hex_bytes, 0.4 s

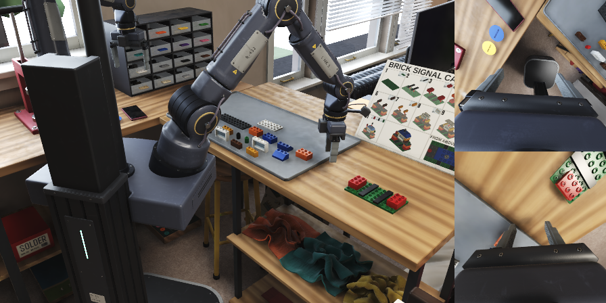R 309 630 1129, 0 100 -1, -3 -1 -100, 60. L -360 431 1465, 0 100 0, 96 0 -29, 110. Base. Camera 700, -1 48 88, 100 3 0

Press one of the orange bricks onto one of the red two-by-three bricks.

7016997FE80481144C73A7FF7FC800800800800000800800800
